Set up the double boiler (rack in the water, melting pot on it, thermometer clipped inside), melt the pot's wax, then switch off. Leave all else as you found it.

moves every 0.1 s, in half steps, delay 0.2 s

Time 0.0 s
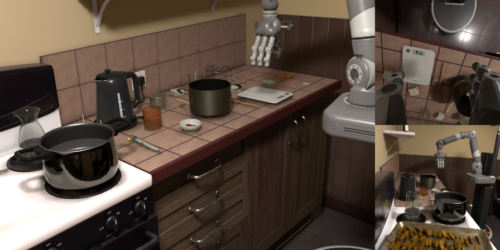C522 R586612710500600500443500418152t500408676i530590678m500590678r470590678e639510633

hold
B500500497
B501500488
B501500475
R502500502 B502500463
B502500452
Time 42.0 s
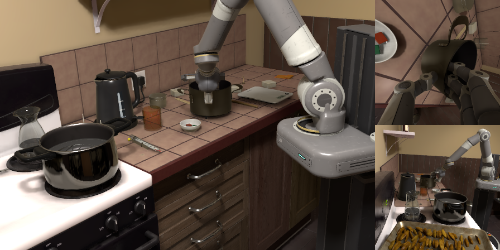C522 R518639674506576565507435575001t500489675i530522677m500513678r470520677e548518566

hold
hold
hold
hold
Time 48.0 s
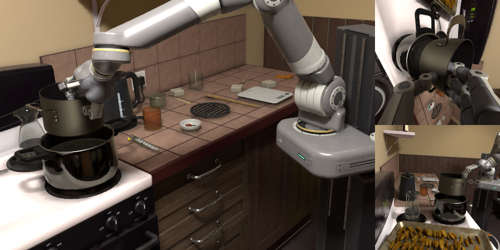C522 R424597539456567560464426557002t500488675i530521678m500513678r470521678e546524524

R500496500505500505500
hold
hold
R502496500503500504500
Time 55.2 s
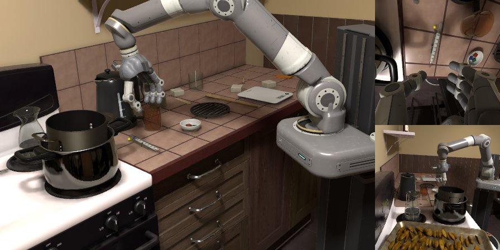C522 R456625614517598506566484574050t500462676i530535678m500535678r470536678e526534559

R455570560501518516500
R465574544500514514500
R479562522502508510500
R493544507
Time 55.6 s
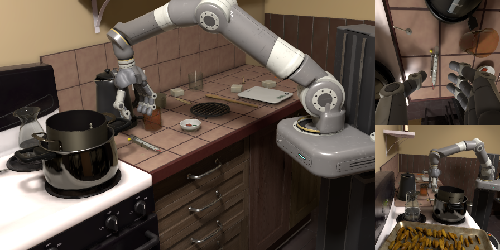C522 R446642628506600503578493563050t500462676i530535678m500535678r470536678e518544568

R498524498
hold
hold
R500502500t500502500i500499500r500498500
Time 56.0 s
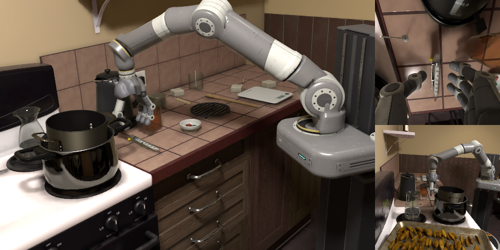C522 R445646628505600504578494562050t500462676i530535678m500535678r470536678e516546568

R498518500t500503499m500499500
R498534502t500509498i500495499m500496499r500495499
R498544502t500503499i500498499m500499500r500498499
R498542502t500508498i500496499m500496499r500496499
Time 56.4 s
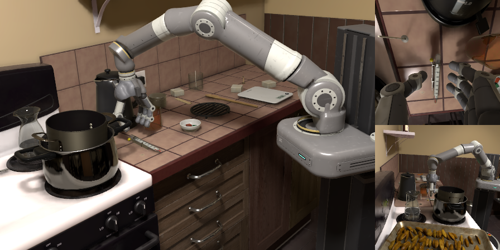C522 R445651629505600504578494562044t500466675i530533678m500534677r470533678e515548569

R498536500t500498501i500500501m500499501r500500501
R498530500r500501501
R500526500
R502522500
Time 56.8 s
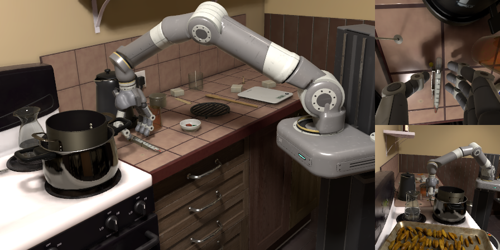C522 R445658629505600504578494562042t500467675i530532678m500532678r470532678e513551570

R500514500
R500506500500502500500
hold
hold
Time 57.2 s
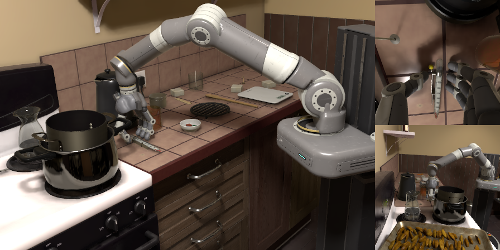C522 R445661629504600503578495562042t500467676i530532679m500532678r470533678e512552570

R500504500t500497501
R500502500t500503501i500495500m500495500r500495500
Rt500504501i500494500m500494500r500494500
Rt500505500i500494500
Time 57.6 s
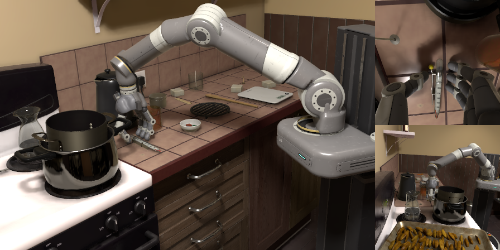C522 R445660629504600503578495562042t500467676i530532679m500532678r470532678e512552570

R502502502t500506500i500494500m500494500r500494500
Rt500506500i500494500m500494500r500494500
Rt500506500i500494500m500494500r500494500
Rt500506500i500494500m500494500r500494500
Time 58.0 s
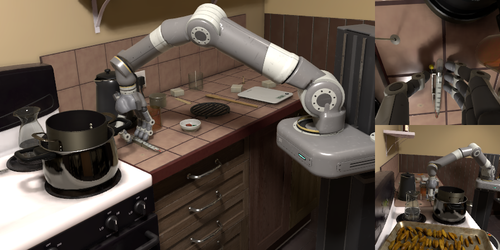C522 R445660629504600503579495562027t500473676i530523679m500523678r470524678e512552570

Rt500506500i500494500m500494500r500494500
Rt500501500i500494500m500494500r500494500
Rt500507497i500497498m500497498r500497498
Rt500518493i500492496m500492496r500492496
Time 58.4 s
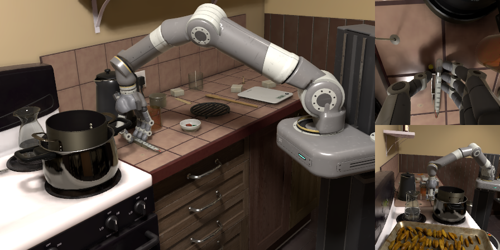C522 R445660629504600504579494562021t500475677i530519679m500519679r470520679e512552570

Rt500528487i500488494m500488494r500488494
R500502500t500529487i500486495m500486495r500486495
Ri500486495m500486495r500486495
hold
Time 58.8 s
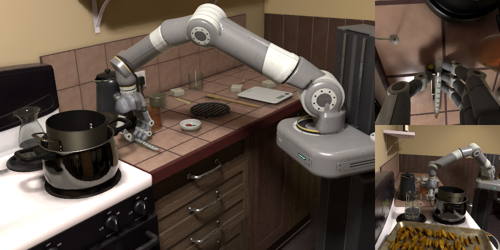C522 R445661629505600504579494562018t500477675i530518678m500519678r470519678e512552570

hold
R500488500
R500474500
R500454500
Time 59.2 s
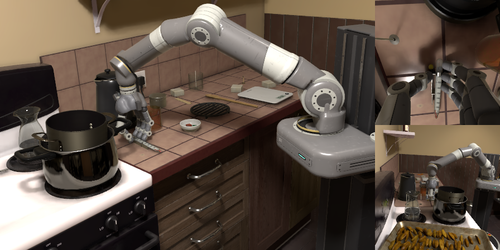C522 R445660629505600504578494562018t500477675i530519678m500519678r470519678e512552570

R500440500
R500430500
R502428500
R500440500
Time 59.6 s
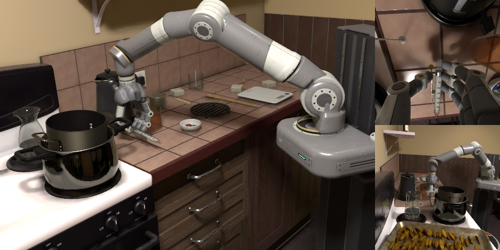C522 R445648629504600504578494562018t500477675i530519678m500519678r470519678e515547569

R500462500
R500482500
hold
hold
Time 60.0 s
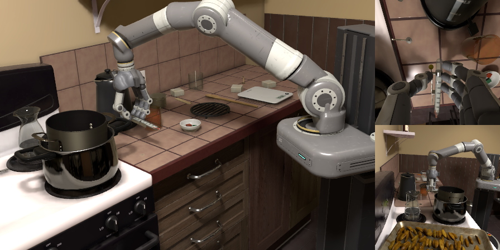C522 R445638629505600504578494562018t500477675i530519678m500519678r470519678e518544568

R500500500
hold
hold
hold
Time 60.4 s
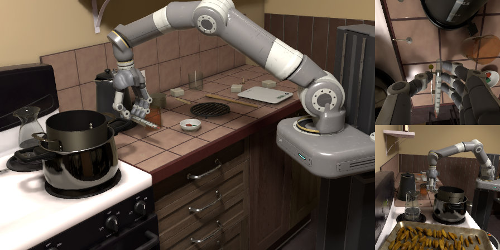C522 R445638629505600504578494562018t500477675i530519678m500519678r470519678e518544568

hold
R500502500
hold
hold
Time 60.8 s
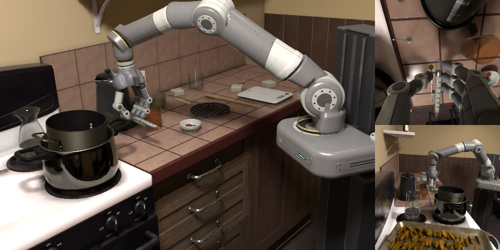C522 R445638629505600504578494562018t500477675i530519678m500519678r470519678e517544568

hold
R500482488497494505500
R497462472495486509500
R497440458494478513500
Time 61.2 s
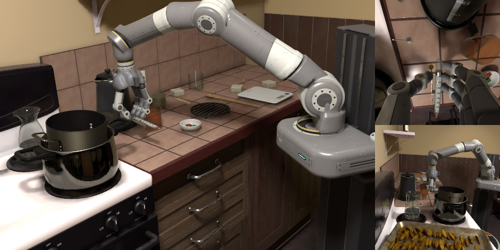C522 R444637628503600503577496563018t500477675i530519678m500519678r470519678e518543568

R497428448490474516500
R497420444488472516500
R494420442490470516500
R494420440491470518500
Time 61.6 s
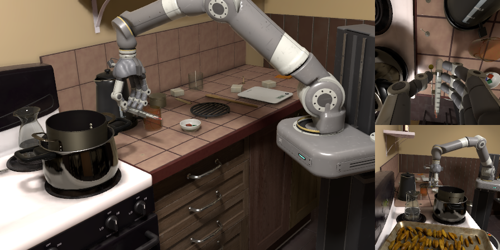C522 R443620616490599496562510578018t500477675i530519678m500519678r470519678e529532565

R494420440489470518500
R495418444488470516500
R495420446488472516500
R493424444489472518500
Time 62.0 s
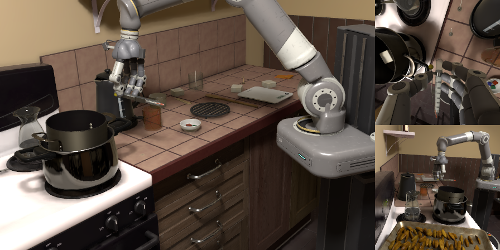C522 R442602603479597485540522589018t500477675i530519678m500519678r470519678e540523564

R495428444489472518500
R495432448489472520500
R494436450487472520500
R494440452488472522500
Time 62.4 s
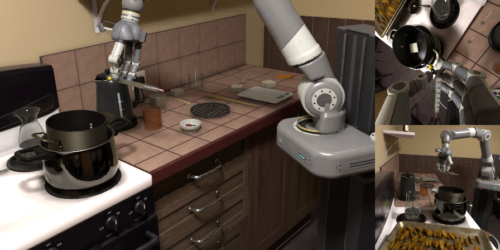C522 R440588592471592474519532593018t500477675i530519678m500519678r470519678e548518564

R492444455489474522500
R495450456490474524500
R495454458490476524500
R494460463490476524500
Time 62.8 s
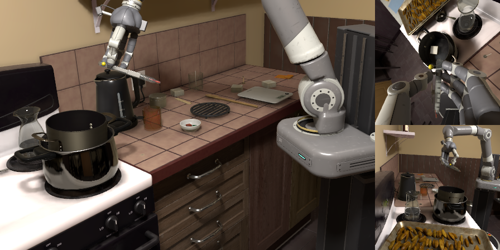C522 R439574580462582458490541591018t500477675i530519678m500519678r470519678e553515565

R494464464492476526500
R495470468492478528500
R495474468490480528500
R493478473490480528500
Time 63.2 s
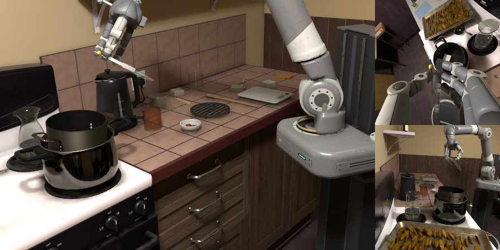C522 R437567573455573448469542585018t500477675i530519678m500519678r470519678e557514566

R494484475490480528500
R494490477491482530500
R494496479491482530500t500526488i500485494m500485494r500485494
R495500481491482530500
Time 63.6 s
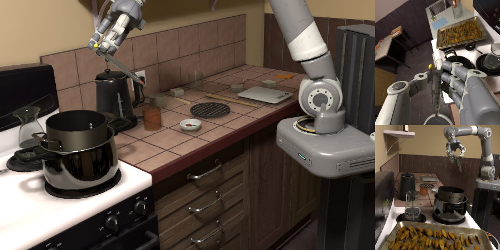C522 R435563566449556435446537575018t500477675i530519678m500519678r470519678e559513567

R493504485491484530500
R496508487489486532500
R496508487489486532500
R494510487491484530500
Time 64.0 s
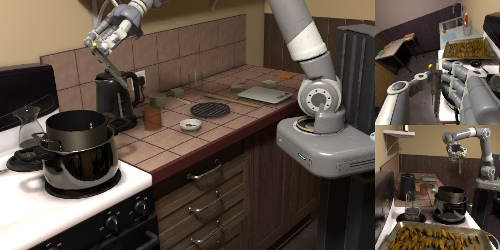C522 R434564562446539425429527565018t500477675i530518678m500519678r470519678e557514570

R494510487491484530500
R494512489489486532500
R494510487489486532500
R492510487491484532500
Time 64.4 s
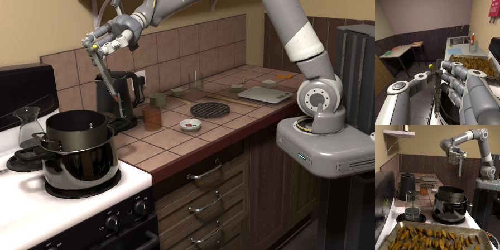C522 R433565559448523418419515556018t500477675i530518678m500519678r470519678e553517574

R491512485491484530500
R494516487491486530500
R496524488490488528500
R499544492495492517500
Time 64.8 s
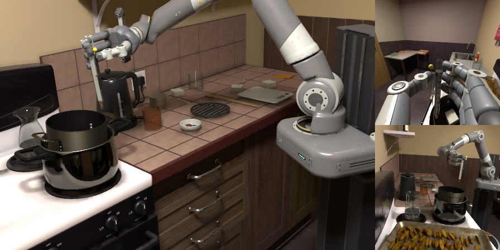C522 R431568556455503411411496545018t500477675i530518678m500519678r470519678e545523580

R501562496497496507500
R503570495
R504570497
R504558497
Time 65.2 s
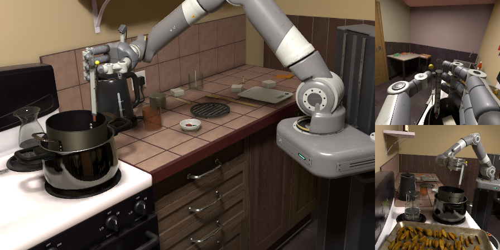C522 R432580555457498410410492543018t500477675i530518678m500519678r470519678e539529586

R504544497
R502524498
hold
R500500500
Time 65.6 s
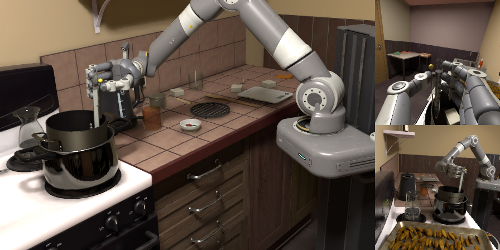C522 R432590554457498410410492543018t500477675i530518678m500519678r470519678e536532588

hold
hold
R504506497
R506514497502500500500
